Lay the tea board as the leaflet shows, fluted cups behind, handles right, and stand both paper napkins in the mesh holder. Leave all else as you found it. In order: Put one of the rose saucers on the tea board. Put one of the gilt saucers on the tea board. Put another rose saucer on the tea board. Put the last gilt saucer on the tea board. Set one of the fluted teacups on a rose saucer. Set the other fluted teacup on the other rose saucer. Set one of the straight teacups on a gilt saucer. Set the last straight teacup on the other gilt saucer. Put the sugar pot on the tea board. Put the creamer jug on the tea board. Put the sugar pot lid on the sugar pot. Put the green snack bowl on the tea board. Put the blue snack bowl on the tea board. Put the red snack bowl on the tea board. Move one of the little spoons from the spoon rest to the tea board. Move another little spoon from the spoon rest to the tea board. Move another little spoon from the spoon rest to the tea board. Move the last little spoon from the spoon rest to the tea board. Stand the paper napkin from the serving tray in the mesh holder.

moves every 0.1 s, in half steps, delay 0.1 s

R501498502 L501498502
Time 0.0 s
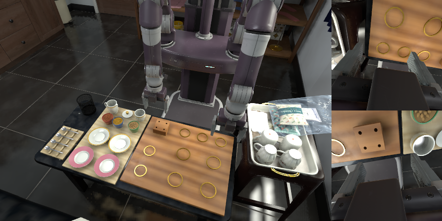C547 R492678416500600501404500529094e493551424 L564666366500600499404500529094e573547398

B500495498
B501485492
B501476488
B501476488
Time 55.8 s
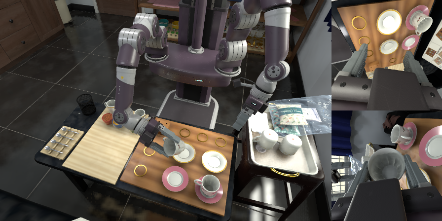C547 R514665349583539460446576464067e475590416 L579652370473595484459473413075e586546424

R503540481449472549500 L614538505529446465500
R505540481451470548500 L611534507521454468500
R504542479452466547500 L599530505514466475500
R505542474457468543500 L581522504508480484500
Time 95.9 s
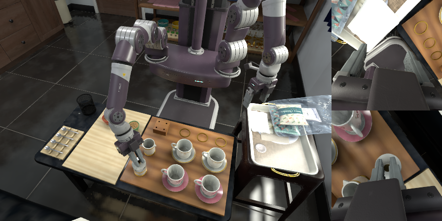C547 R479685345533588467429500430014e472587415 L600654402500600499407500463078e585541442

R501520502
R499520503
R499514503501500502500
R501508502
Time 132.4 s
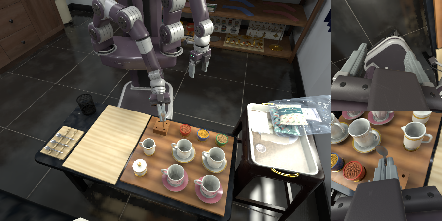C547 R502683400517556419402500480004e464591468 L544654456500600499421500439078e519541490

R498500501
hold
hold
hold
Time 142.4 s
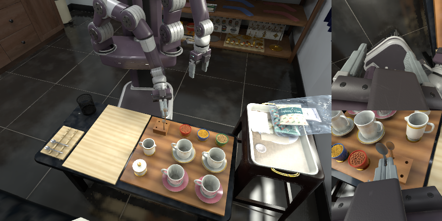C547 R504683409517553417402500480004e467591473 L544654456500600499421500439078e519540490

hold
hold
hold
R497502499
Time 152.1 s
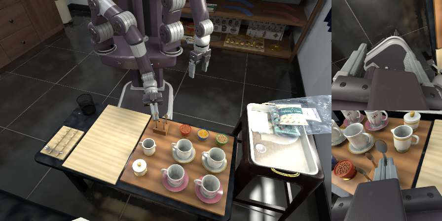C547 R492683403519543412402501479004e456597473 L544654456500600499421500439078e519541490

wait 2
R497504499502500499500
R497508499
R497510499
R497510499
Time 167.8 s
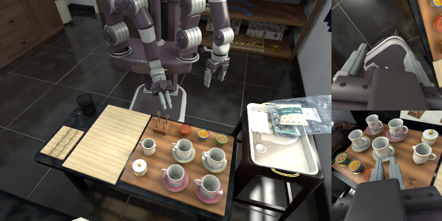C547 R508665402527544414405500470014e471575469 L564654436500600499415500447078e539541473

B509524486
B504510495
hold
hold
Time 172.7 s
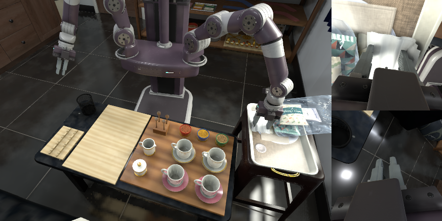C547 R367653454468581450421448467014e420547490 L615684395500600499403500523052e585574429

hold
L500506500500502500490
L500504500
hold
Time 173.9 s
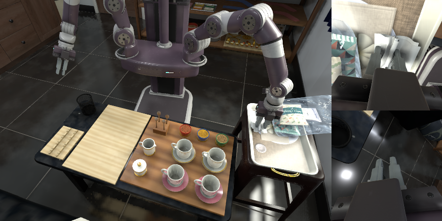C547 R367653454468581450421448467014e420547490 L615684394500600499403501523025e585574429

hold
L500504500501500502490
L500504500501500502490
hold
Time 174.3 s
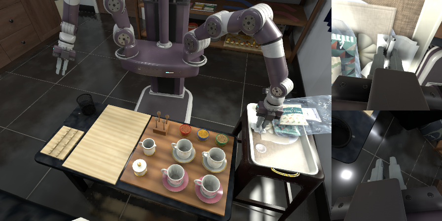C547 R367653454468581450421448467014e420547490 L615684394500600499403500523015e585575429

L500504500500500500503
L500504500500500500494
hold
hold
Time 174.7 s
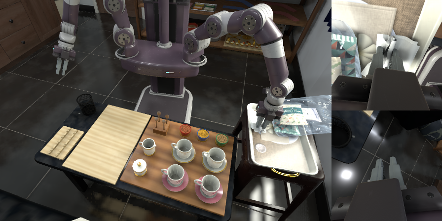C547 R367653454468581450421448467014e420547490 L615684394500600499403500523008e585575429

L499504503
L499504503500500500495
hold
hold
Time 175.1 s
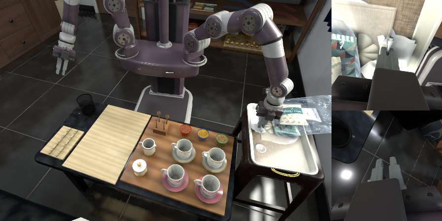C547 R367653454468581450421448467014e420547490 L615684395500600499403500523003e585575429

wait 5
L500484500
L500458500
L498432501
L494420502
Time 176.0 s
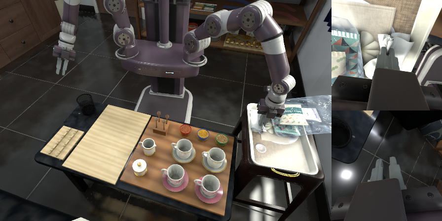C547 R367653453468581450421448467014e420547490 L615676394500600499403500523003e582570432

L490414502499500498500
L482410503497502497500
L461410505494504496500
L439420505494506496500
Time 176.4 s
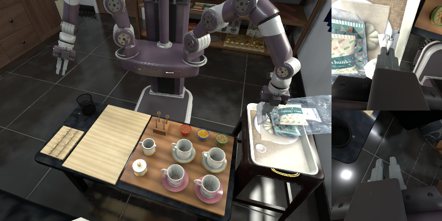C547 R367653454468581450421448467014e420547490 L611658395503600496403504525003e574558439

L416440506491510493500
L403462505488514492500
L394478504485516491500
L390488501484520492500
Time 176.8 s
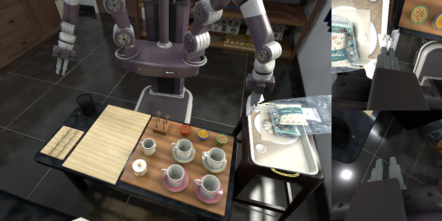C547 R367653454468581450421448467014e420547490 L591649396509599487406513532003e559548449

L390494501483522494500
L390496501481524497500
L388496500480526498500
L386498501478528498500
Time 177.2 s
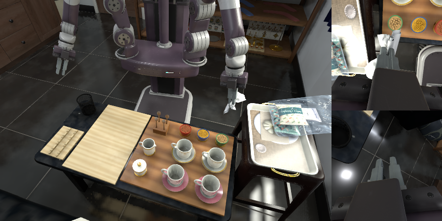C547 R367653454468581450421448467014e420547490 L568648397510595472414523545003e547543459

L385498499478530500500
L383498500477532503500
L382496501476532505500
L380496501477532507500
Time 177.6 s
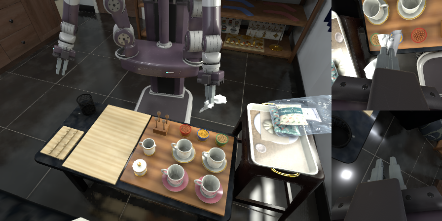C547 R367653454468581450421448467014e420547490 L545647397502589455425531558003e542542467

L373496500477534507500
L370494503476534510500
L367494509477534513500
L366492511476536516500
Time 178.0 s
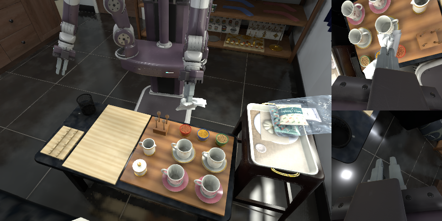C547 R367653454468581450421448467014e420547490 L520647398486580442438538568003e539543469

L370494516480534519500
L373494522480534521500
L378494524480532521500
L379494527483532522500
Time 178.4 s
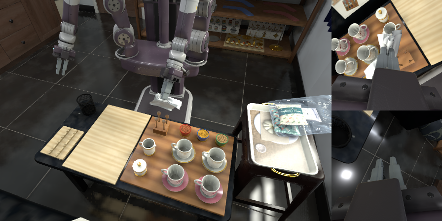C547 R367653454468581450421448467014e420547490 L494646402463568437449542575003e533545466

L383494530486532523500
L382494535486532525500
L384494539488530524500
L387494540491528525500
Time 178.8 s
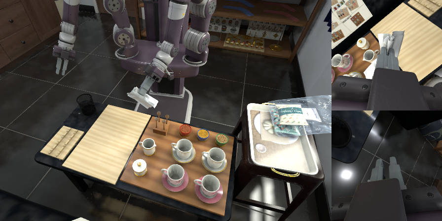C547 R367653454468581450421448467014e420547490 L470645409441555441458542581003e524550462

L387494541493526525500
L390492543493526525500
L390492543495524524500
L392494542496524523500
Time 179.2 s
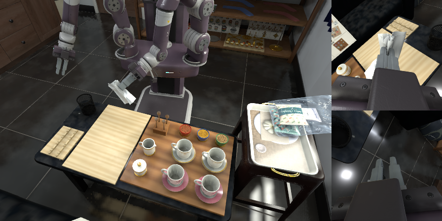C547 R367653454468581450421448467014e420547490 L449644417425542449465540585003e515554460

L391494544499528524500
L391496546502536525500
L398498546505544524500
L404500545509550522500
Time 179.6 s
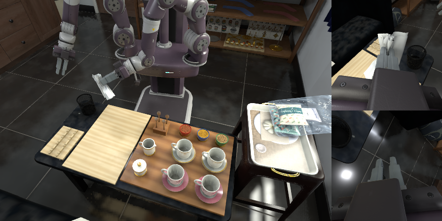C547 R367653454468581450421448467014e420547490 L426643427410528467477534591003e503562458

L406506545511552521500
L411516542509548518500
L417526536506536515500
L428532529502524510500
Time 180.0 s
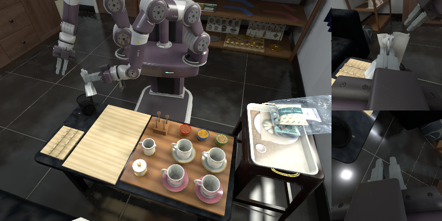C547 R367653454468581450421448467014e420547490 L404646437401515503507526596003e489576450

L448532521500514506500
L470528512502508504500
L489514505
hold
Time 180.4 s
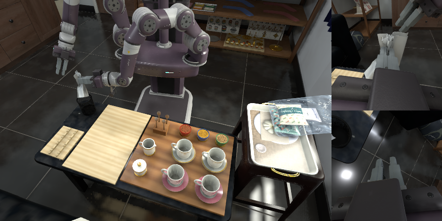C547 R367654454468581450421448467014e420547490 L396652440401512510513526596003e483585449

L501498502
hold
hold
hold
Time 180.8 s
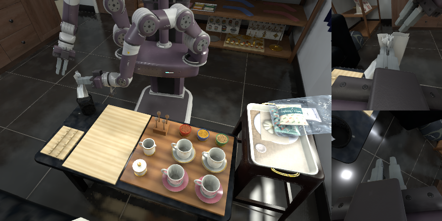C547 R367654454468581450421448467014e420547490 L396652440401512510513526596003e483585449

L502500499
L504500500
L504498500
hold
hold
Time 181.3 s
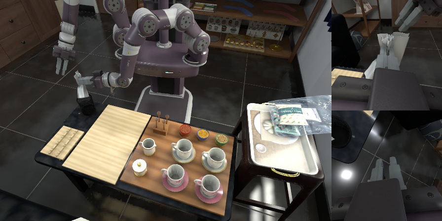C547 R367654454468581450421448467014e420547490 L396652440401512510513526596003e483585449

hold
hold
hold
hold
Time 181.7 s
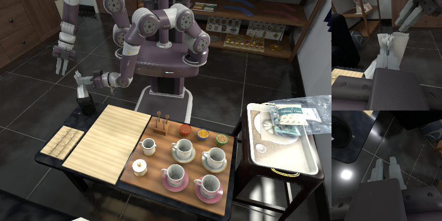C547 R367654454468581450421448467014e420547490 L396652440401512510513526596003e483585449

L501516502
L499534503
L498544505
L497544510
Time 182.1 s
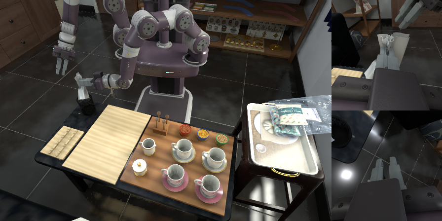C547 R367654454468581450421448467014e420547490 L396657440401512510513526596003e481590448

L498532522498500501500
L498518533501500502500
L497514536506498500500
L496514528513498499500
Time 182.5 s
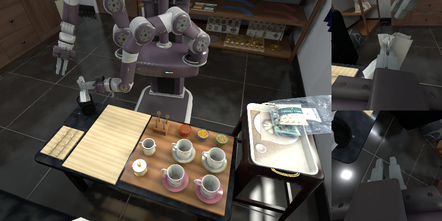C547 R367654454468581450421448467014e420547490 L395663445401511510512525596003e478594451

L496516506527496498500
L498518486540496497500
L501518471532498498500
L504514466515498500500
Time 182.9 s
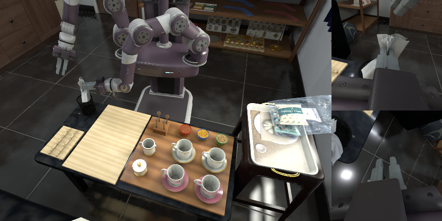C547 R367653454468581450421448467014e420547490 L394667446401512509510508599003e477597451

L504514462
L504514462
L503520475499500498500
L503526490
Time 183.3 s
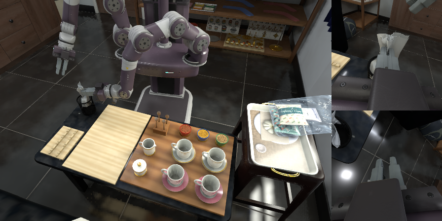C547 R367654454468581450421448467014e420547490 L394671438401511510510501600003e478603445

L500528500501500497500
L500526504501500497500
L502514504
hold
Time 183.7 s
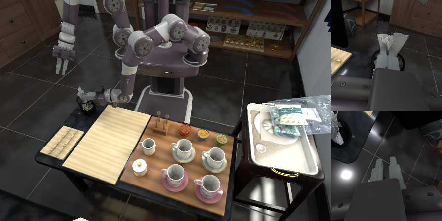C547 R367654454468581450421448467014e420547490 L394676437401513510510500600003e477606444

L503498501
L501498502
hold
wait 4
L503498501500500500519
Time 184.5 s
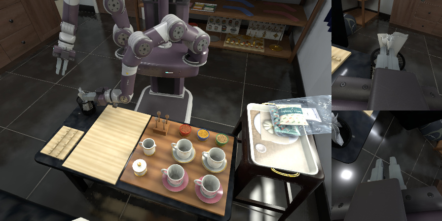C547 R367654454468581450421448467014e420547490 L394677438401513510510501600003e477607444

hold
hold
L500498500
L508496499
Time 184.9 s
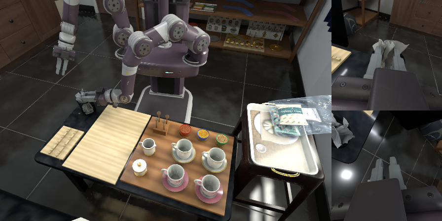C547 R367654454468581450421448467014e420547490 L394677438401513510510501600022e477607444

L523494499
R503498501500500500540 L536488498
R503498501500500500540 L540484499
R503498501500500500540 L546472496500500500512
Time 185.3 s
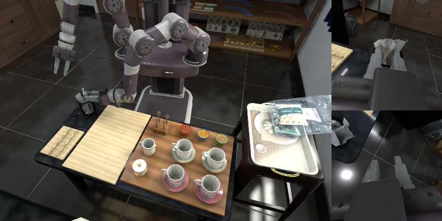C547 R367654454468581450421449467048e420547490 L400675437401513509510501600022e478604443

R500498500500500500539 L552454496
L557442496500500500540
L557438496498500501540
L549446497499502503530
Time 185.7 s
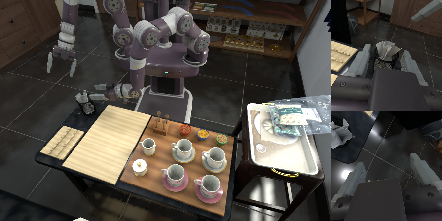C547 R367654454468581450421449467093e420547490 L411666436401514509509501600074e484594442

L536460498501502502500
L521476498
L511488500
hold
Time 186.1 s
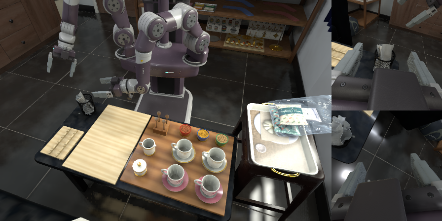C547 R367654454468581450421449467093e420547490 L418659435401514509510501600094e490586441

hold
L500498500
hold
R503498501
R504496500
R504496500
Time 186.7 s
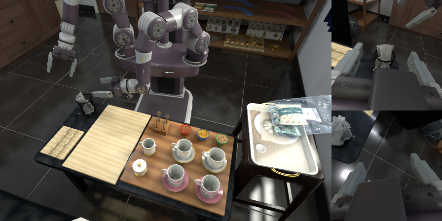C547 R367654454468581450421449467093e420547490 L418659435401513510510501600094e491585441

hold
hold
hold
hold
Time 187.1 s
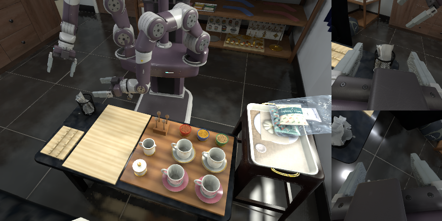C547 R367653454468581450421449467093e421547490 L418659435401513510510501600094e491585441

hold
hold
hold
hold
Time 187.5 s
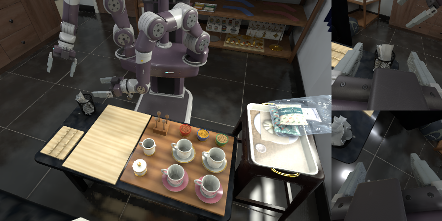C547 R367653454468581450421449467093e421547490 L418659435401513510510501600094e491585441

hold
hold
hold
hold
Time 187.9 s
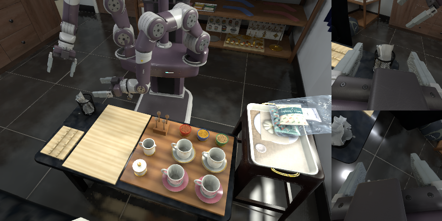C547 R367653454468581450421449467093e421547490 L418659435401513510510501600094e491585441

done
